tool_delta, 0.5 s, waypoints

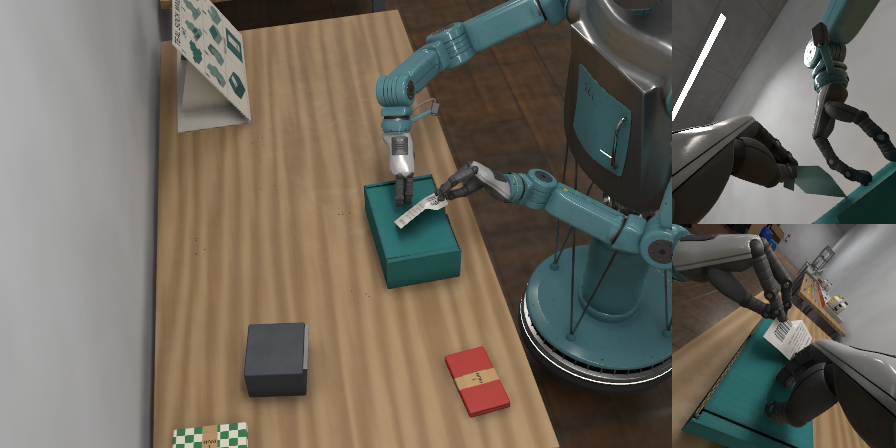R 63 1243 1328, -1 100 -1, -4 -1 -100, 31, tips 15 24 124, 21 70 125, 4 70 125. L 137 1190 1260, -92 26 -31, 24 97 8, 0, tips 14 -41 125, 22 -47 125, 5 -48 124. Base. Camera 2119, -5 71 71, 100 7 0

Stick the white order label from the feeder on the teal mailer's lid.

R499498511501501500499t499500500i500499500m500500500 L502487502500500500500t504480492i497511495m500504498 B500500500
